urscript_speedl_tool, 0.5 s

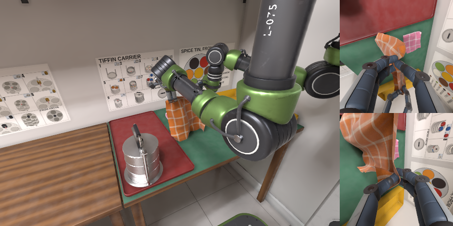R 141 324 753, -29 69 66, -35 -72 60, 0, tips 0 -2 145, 12 4 147, -12 4 148. L 1 320 693, 14 91 39, -12 -38 92, 0, tips 0 4 146, 12 -5 147, -12 -4 148. Base. Camera 570, -2 50 87, 100 4 0

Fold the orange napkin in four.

speedl(in_tool([-0.002, 0.020, 0.097, 0.00, 0.00, -0.04]), a=5) # right
rq_move(255) # right
set_thumb([0.000, 0.000, 0.000]) # right
set_index([0.000, 0.000, 0.000]) # right
set_middle([0.000, 0.000, 0.000]) # right
speedl(in_tool([0.036, 0.056, 0.074, 0.01, -0.02, -0.03]), a=5) # left
rq_move(254) # left
set_thumb([0.000, 0.000, 0.000]) # left
set_index([0.000, 0.000, 0.000]) # left
set_middle([0.000, 0.000, 0.000]) # left
set_base([0.000, 0.000, 0.000])
